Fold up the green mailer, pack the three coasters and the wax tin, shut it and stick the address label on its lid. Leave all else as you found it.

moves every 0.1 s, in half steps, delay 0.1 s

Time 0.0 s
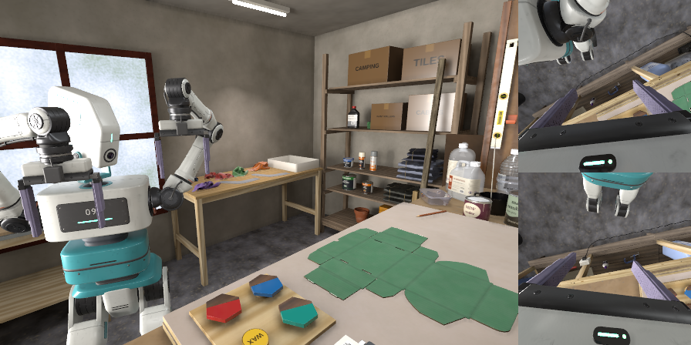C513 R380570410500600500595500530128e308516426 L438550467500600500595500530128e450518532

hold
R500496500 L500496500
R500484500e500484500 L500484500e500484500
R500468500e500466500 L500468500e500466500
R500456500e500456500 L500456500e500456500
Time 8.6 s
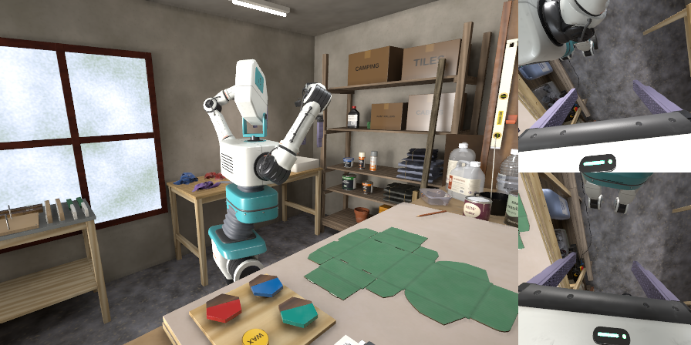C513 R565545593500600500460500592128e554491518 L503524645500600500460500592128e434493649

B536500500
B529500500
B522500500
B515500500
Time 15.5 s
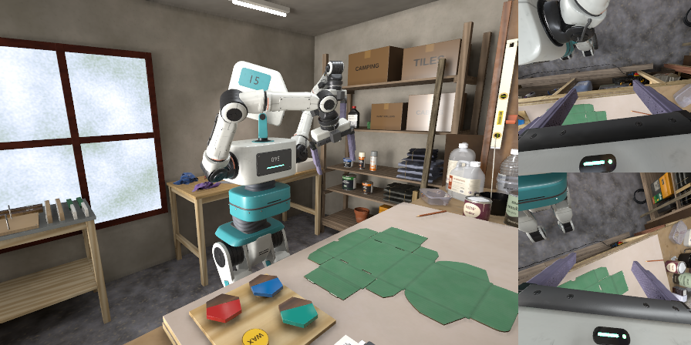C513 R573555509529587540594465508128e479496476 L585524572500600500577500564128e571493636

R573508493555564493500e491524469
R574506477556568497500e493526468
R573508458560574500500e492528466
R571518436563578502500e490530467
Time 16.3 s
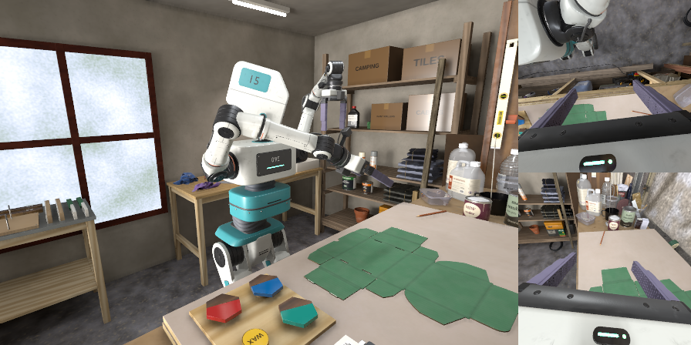C513 R602564486581548535533513407128e476508462 L585524571500600500577500564128e571493636

R486600344562596514500
R465606341560598513500
R492526342560600495500
R526426345562600472500
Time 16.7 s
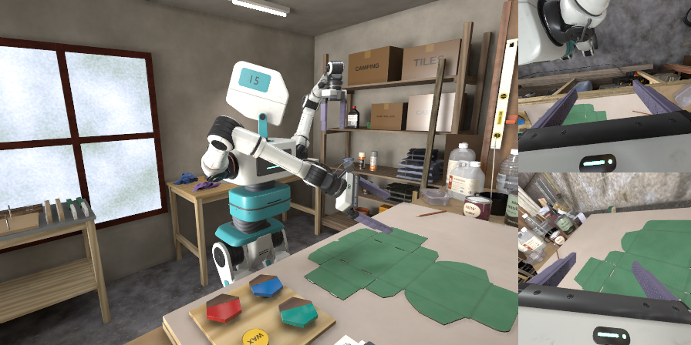C513 R599584452588548494464557426128e474516455 L585524571500600500577500564128e571493636

R525382350565600459500e510518493
R499394360568596458500e509522491
R472420374571592459500e509522491
R451448395572588460500e510520493
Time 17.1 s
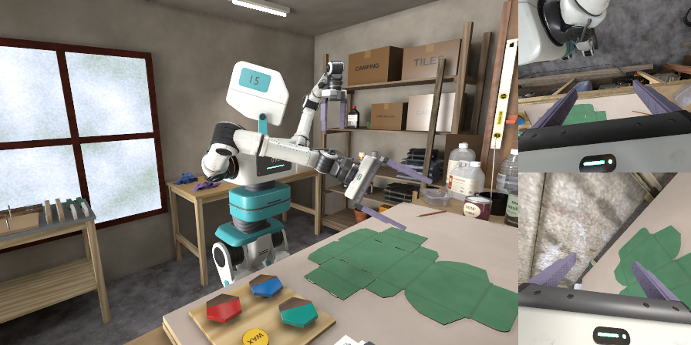C513 R602563420579539452455590499128e475520454 L585524572500600500577500564128e571493636

R438474419572582465500e508518494
R429504437574578468500e505518493
R421534452574578470500e505522491
R420550468572576474500e502524490
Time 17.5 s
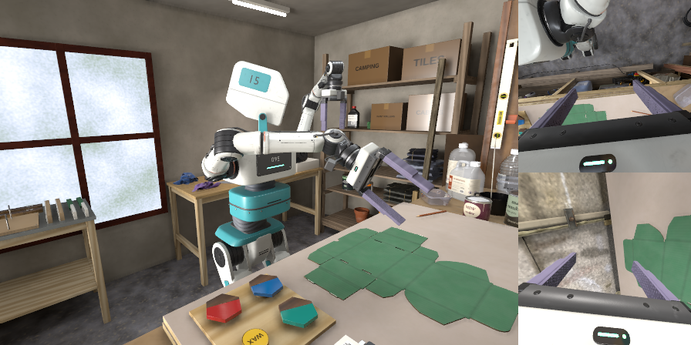C513 R588560403554555437499576565128e476525452 L585524572500600500577500564128e571493636

R426554485567570478500e500524491
R431552500563564483500e503522492
R439548512556556488500e499520494
R447540519549550491500e497518495
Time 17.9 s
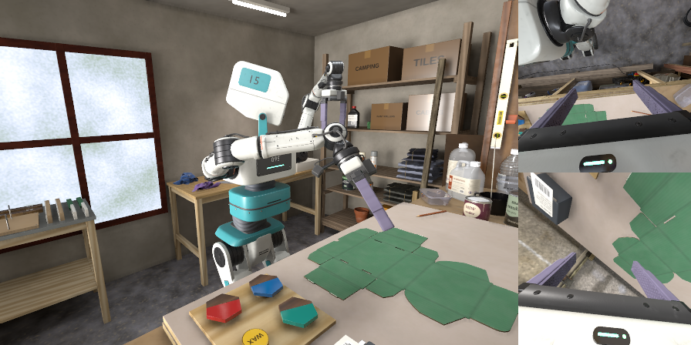C513 R572572401534579449547533582128e476530450 L585524571500600500577500564128e571493636

R455532522544544494500e500516496
R464526522536536496500
R470520521528528498500
R477514518522520500500
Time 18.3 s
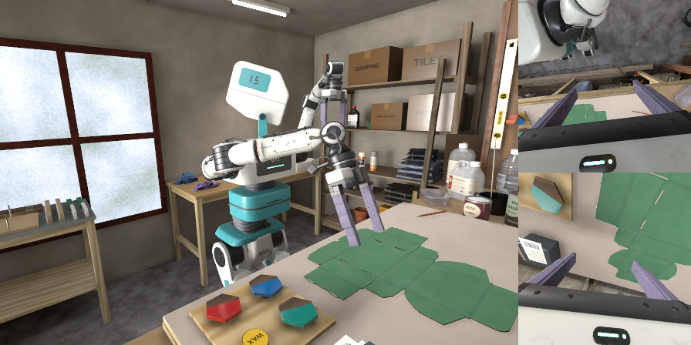C513 R563579406524591466572507569128e476533448 L585524571500600500577500564128e571493636

R486508512516514501500
R495506507509508500500
hold
hold
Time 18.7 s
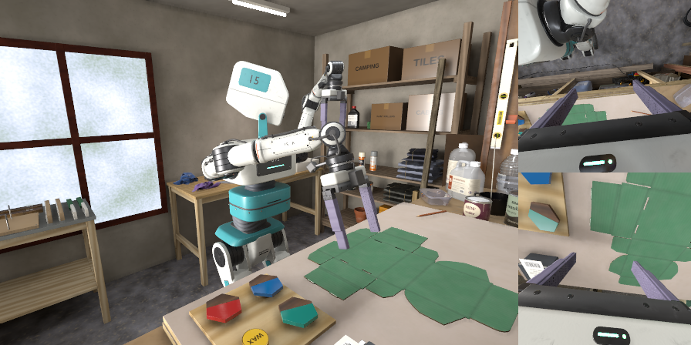C513 R560580408521594473578500562128e476534448 L585524571500600500577500564128e571493636

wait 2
L501500497496498502500
L500502496494494505500
L501504493489490510500
L502504490484488512500
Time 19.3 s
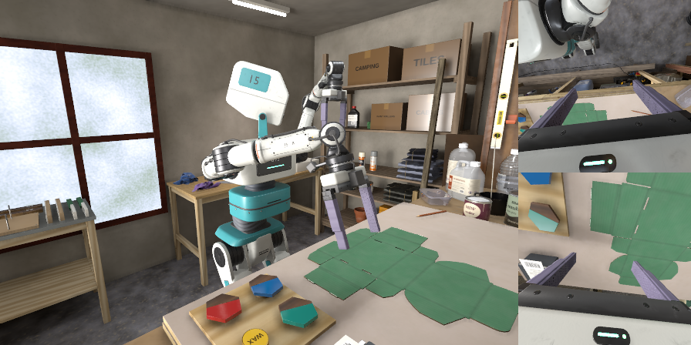C513 R560580408521594473578500562128e476534448 L585524571498600497576503565128e571493637

L502502486481484516500
L502500481478480519500
L503498479475478526500e516530528
L504496476471474532500e519536531
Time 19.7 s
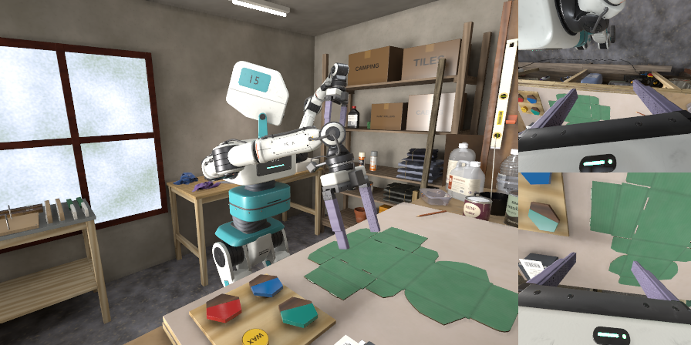C513 R560580408521594473578500563128e476534448 L585525568488598483566521572128e575498641

L506490471469472537500e524544531
L507484468467470543500e528550531
L509478464466468550500
L513470463468468558500
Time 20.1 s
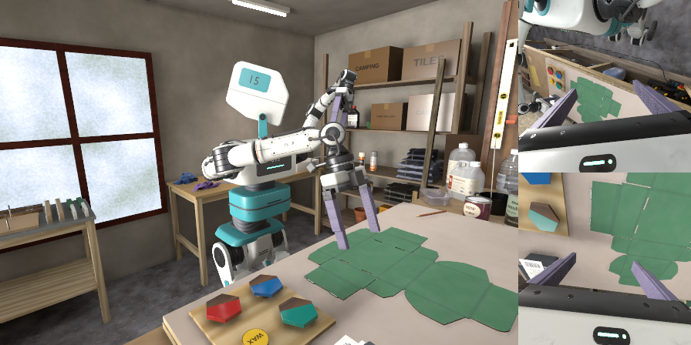C513 R560580408521594473578500563128e476534448 L586523562469584456540554575128e580507648

L519460462469468564500
L525452461471470572500
L533448462475474581500
L543444461479478588500
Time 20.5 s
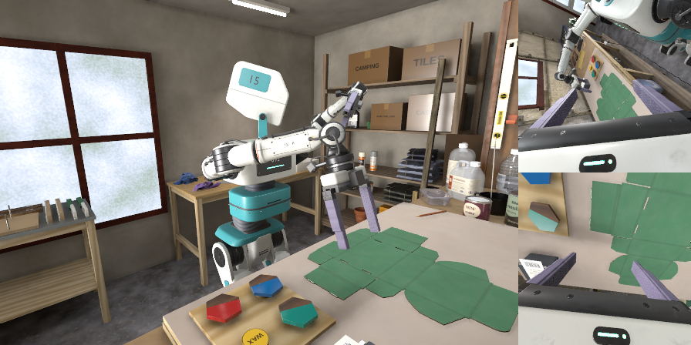C513 R560580408521594473578500563128e476534448 L590514554449549429489578562128e588522653

L554442460482482596500e550582493
L562444458486490603500e556590482
R500500500 L571450454491500609500e553586472
L579458443500508614500e553580458
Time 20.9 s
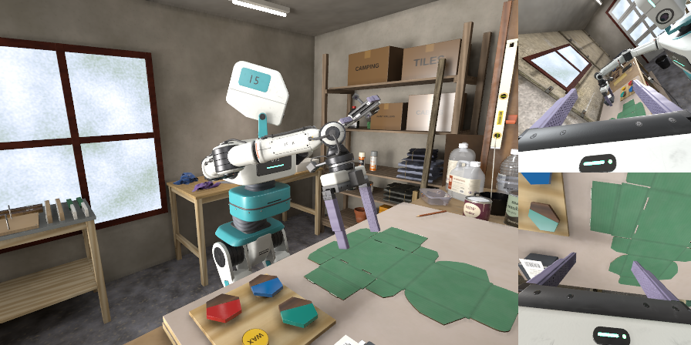C513 R560580408521594473578500563128e476534448 L602502545442497419431555547128e599539651

L581470429505516615500e551574446
Re500502500 L582488413511524617500e549568436
L581506389515528617500e549558423
L577524362522528614500e545546414
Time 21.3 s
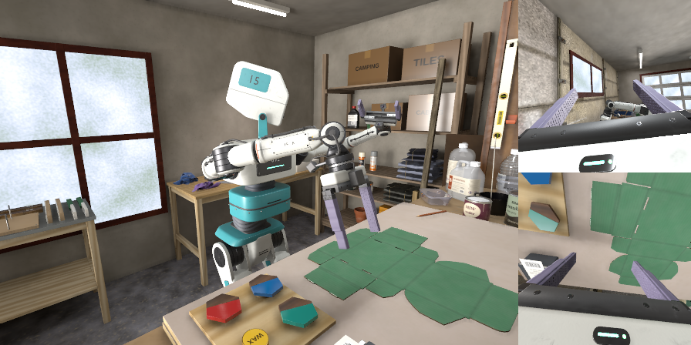C513 R560580408521594473578500563128e476534448 L620496530456452424420483557128e611556640

L568550344529522606500e536538414
L559570342534510588500e528524420
L553588354539496570500e520510432
L550602371543486552500
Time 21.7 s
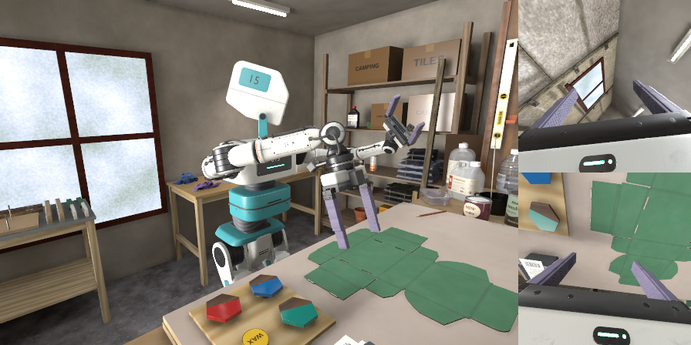C513 R560580408521594473578500563128e476534448 L635505498485444419468425558128e619565620

L547614388546480540500
L546622406551476531500
L540626427553474526500e507494459
L533624444551476522500e505498455
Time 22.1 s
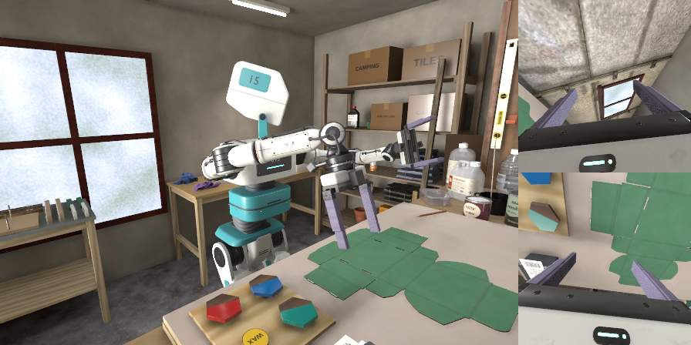C513 R560580408521594473578500563128e476535448 L644529472511473404493404526128e622565608

L523622455552478524500e504494454
L515610466548480530500e503490447
L501594470543482539500e501486444
L489576474540480550500e499480434
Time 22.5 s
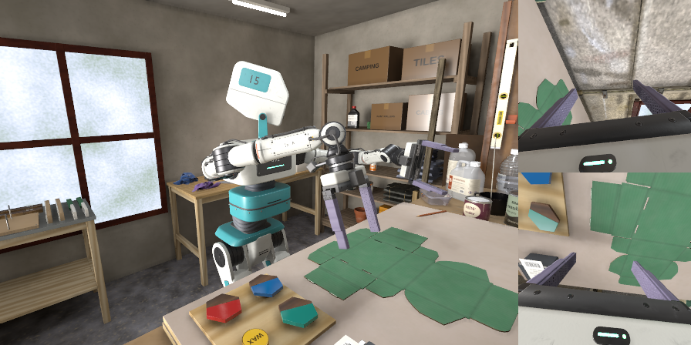C513 R560580408521594473578500563128e476535448 L649555461527513405512401490128e623564598

L475560477535476558500e495472427
L463548478530470570500e491464422
L459536484524462573500e487462424
Re500500500 L463528493522458567500e484464435
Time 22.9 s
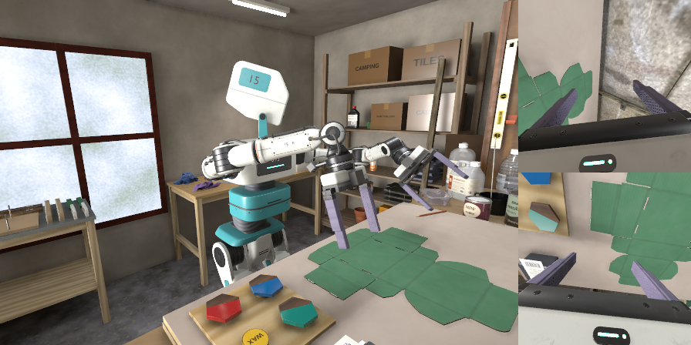C513 R560580408521594473578500562128e476535448 L644569455528549418557422473128e622558583

L470524502518456560500e483462448
L476524510517456554500e483466452
L483522515518456547500e482470460
L488520517517454539500e483472466
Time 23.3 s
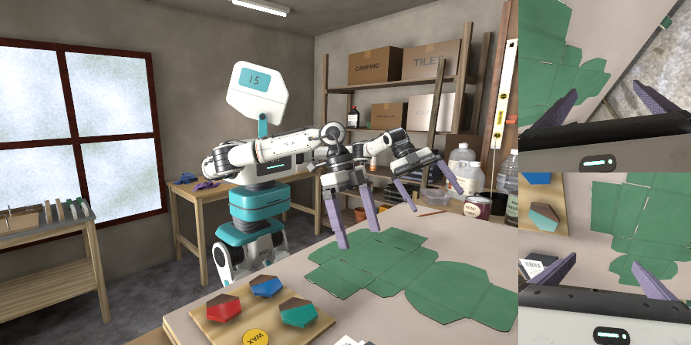C513 R560580408521594473578500563128e476535448 L637575455523572435592461489128e619551570

L494516521514454533500e485472469
L498516523514456529500e486474476
L501512524514458524500e485474478
L501508524512460521500e487478482
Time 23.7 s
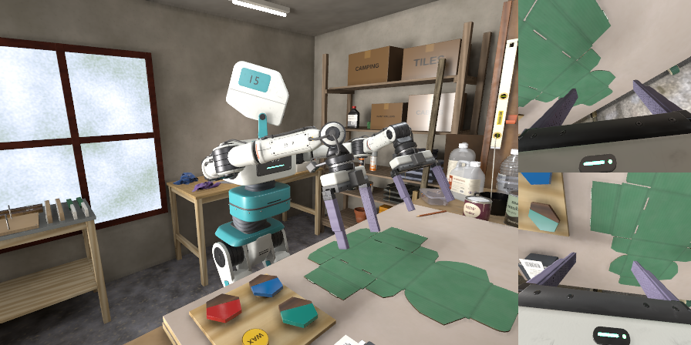C513 R560580408521594473578500563128e476534448 L635579460521585451597487519128e616545564

L503508525511464517500e489482487
L504506522509468513500
L505502520507470510500
L502500517506474508500
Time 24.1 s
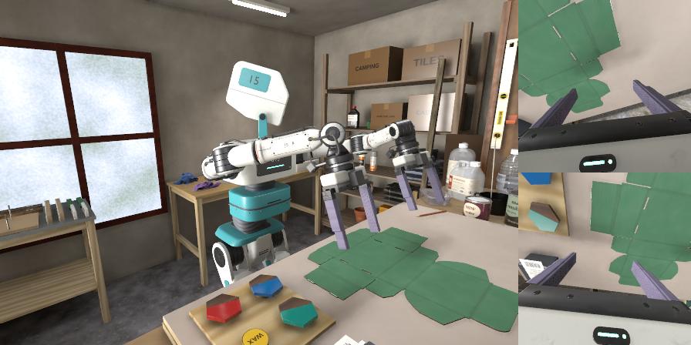C513 R560580408521594473578500562128e476535448 L636580465521591464589497545128e613541561

L503500514506478508500e491486491
L502500513505484506500e493486495
L503500510504488503500e496490495
L501500506503492501500
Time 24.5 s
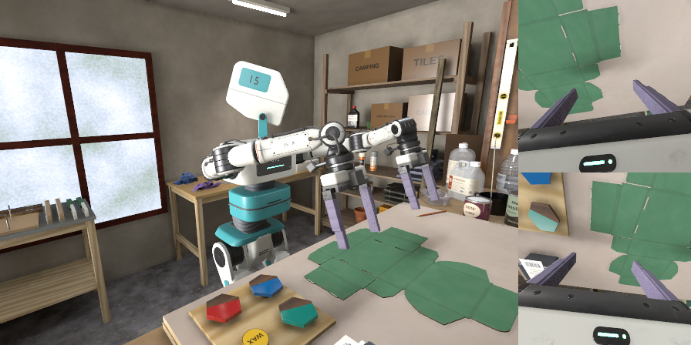C513 R560580408521594473578500563128e476535448 L636580468521594472580500560128e612538559

hold
hold
hold
R498500501 L498500501 B501500500
R494500505 L494500505 B504500500
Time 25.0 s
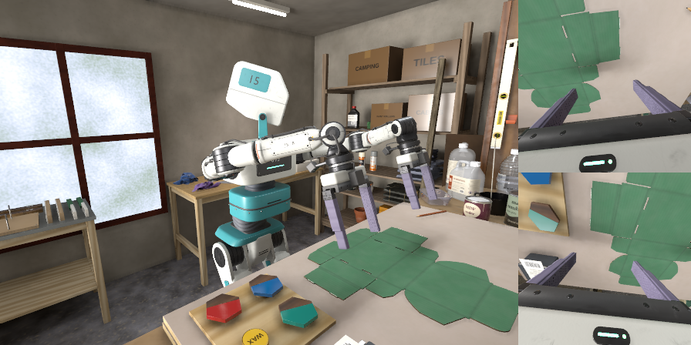C513 R560580408521594473578500563128e476535448 L636580469522594473578500562128e611538558

R490500512 L492500511 B507500500
R487500515 L489502514 B510500500
R486500516 L485502519 B512500500
R485500519 L484500521 B513500500
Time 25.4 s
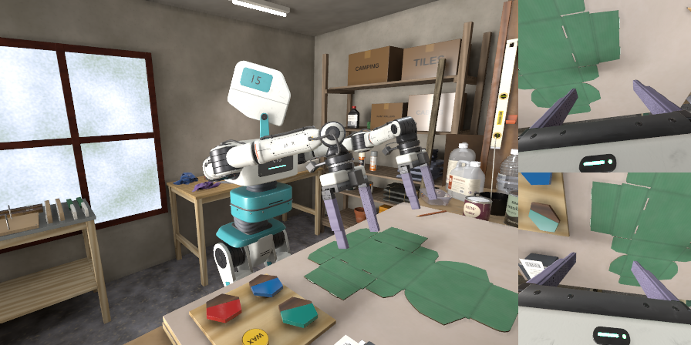C513 R560580408521594473578500563128e475535445 L636580469522594473578500562128e615538559

R485502519 L485500519 B512500500
R486500518 L486500516 B511500500
R489498514 L489500514 B509500500
R493498508 L494500510 B505500500
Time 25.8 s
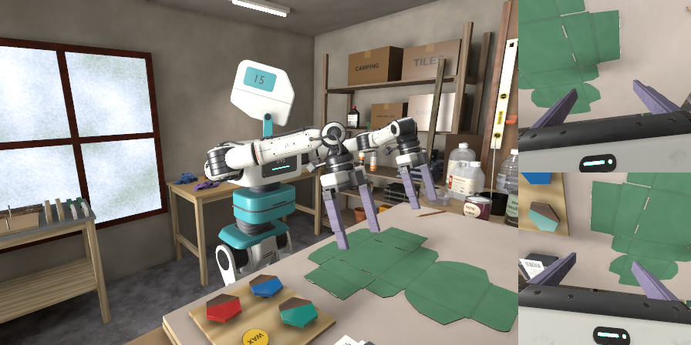C513 R560580408521594473578500562128e474535440 L636580469522594473578500562128e620538559

R497500504
hold
hold
hold
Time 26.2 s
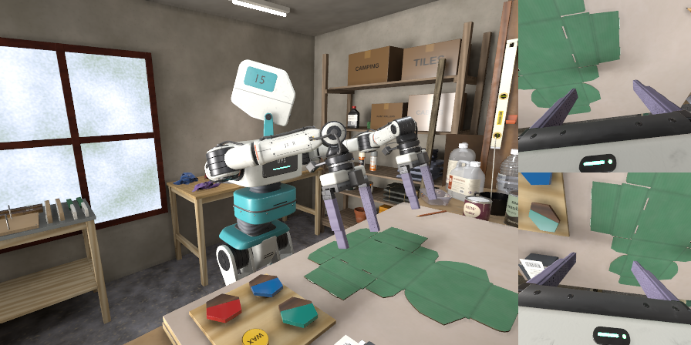C513 R560580408521594473578500562128e474535439 L636580469522594473578500562128e622538559

R502506499500500500460 L502506499500500500460
R505528496500500500460 L504528494500500500460
R508552489500500500460 L510552488500500500460
R511566486 L513564485500500500460
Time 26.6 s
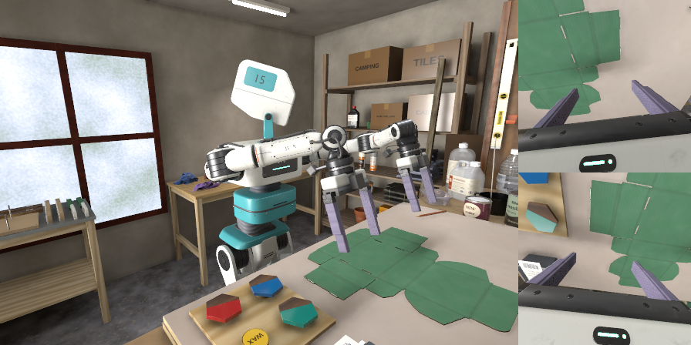C513 R561584407521594473578500563120e474536439 L636584468522594473578500562111e622540559

R514566487500500500460 L511566486500500500460
R512564488500500500460 L509564487500500500460
R510564488500500500460 L511564486500500500460
R512566488500500500460e506524499 L510564484500502500460
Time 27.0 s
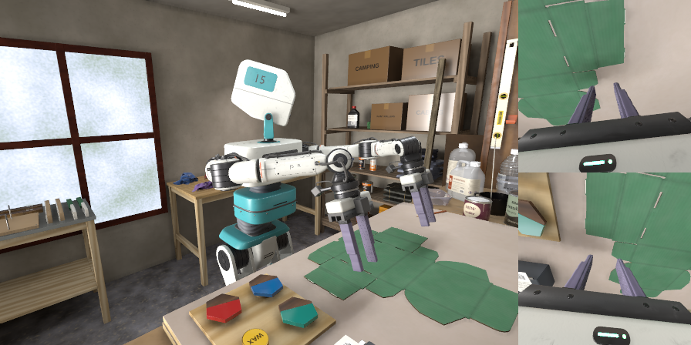C513 R563599404521594474578500562043e476543437 L639599465521594474578500563031e622547557

R513564489500500500465 L510564484500502500478
R511554490 L510556488e497518495
R509546491 L509546491
R505536493 L505536491
